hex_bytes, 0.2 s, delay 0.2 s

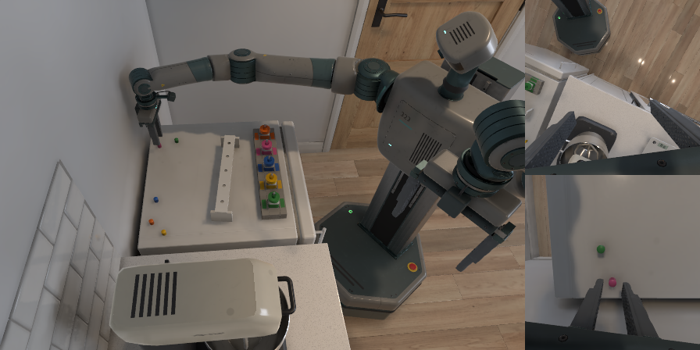R -360 1041 964, 1 100 -1, -5 -1 -100, 32. L 322 590 323, 0 100 0, 64 0 -77, 128. Base. Camera 1940, 3 79 61, 100 -3 0

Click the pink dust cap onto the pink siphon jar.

8008008007FB8087FFBFA800800800800800800000800800800
